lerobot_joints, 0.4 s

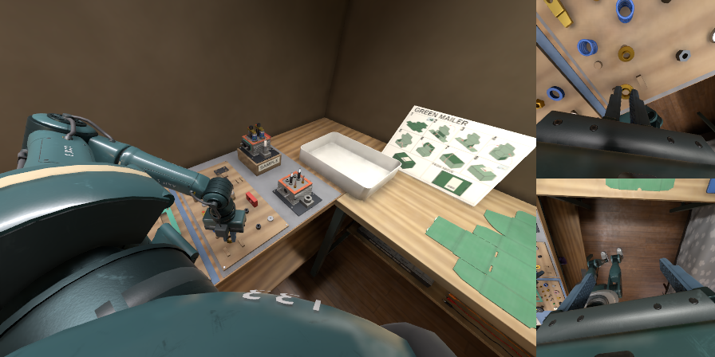R joints -13 132 40 97 -46 102 -148, 367 -310 493, 0 0 -100, 0 -100 0, 110. L joints 87 85 -126 133 -119 63 87, 255 333 52, 0 1 -100, 54 -84 -1, 15. Torso joints 473. Base. Head 38 42. Camera 94 52 578, 59 46 -67, 62 -79 0
{"right_j1.pos": -13.0, "right_j2.pos": 131.7, "right_j3.pos": 39.9, "right_j4.pos": 97.4, "right_j5.pos": -45.9, "right_j6.pos": 102.0, "right_j7.pos": -147.8, "right_grip.pos": 100, "left_j1.pos": 87.3, "left_j2.pos": 85.4, "left_j3.pos": -126.0, "left_j4.pos": 133.0, "left_j5.pos": -118.8, "left_j6.pos": 63.4, "left_j7.pos": 87.5, "left_grip.pos": 13, "t1.pos": 473.1, "forward.pos": 0.0, "left.pos": 0.0, "turn_left.pos": 0.0, "pan.pos": 38.0, "tilt.pos": 42.1}

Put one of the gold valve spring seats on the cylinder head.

{"right_j1.pos": -13.0, "right_j2.pos": 131.6, "right_j3.pos": 39.9, "right_j4.pos": 97.5, "right_j5.pos": -46.0, "right_j6.pos": 101.9, "right_j7.pos": -147.8, "right_grip.pos": 100, "left_j1.pos": 85.6, "left_j2.pos": 73.1, "left_j3.pos": -110.6, "left_j4.pos": 120.5, "left_j5.pos": -104.0, "left_j6.pos": 69.5, "left_j7.pos": 94.1, "left_grip.pos": 10, "t1.pos": 473.7, "forward.pos": 0.1, "left.pos": 0.0, "turn_left.pos": 0.0, "pan.pos": 37.9, "tilt.pos": 42.0}
